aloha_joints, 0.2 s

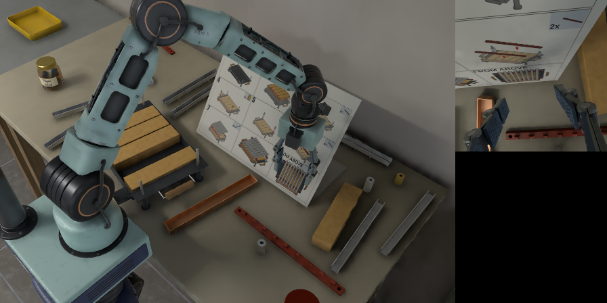R joints -2 37 -35 97 25 54 -53, 502 -199 115, 0 1 -100, 18 -98 -1, 77. Torso joints 415. Base. Camera -161 -576 963, 51 47 -72, 68 -73 1
[-0.044, 0.638, -0.609, 1.698, 0.440, 0.947, -0.917, 0.56, 0.415, 0.000, 0.000, 0.000]

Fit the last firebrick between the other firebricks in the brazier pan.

[-0.044, 0.637, -0.609, 1.699, 0.440, 0.947, -0.917, 0.56, 0.415, 0.000, -0.028, 0.000]
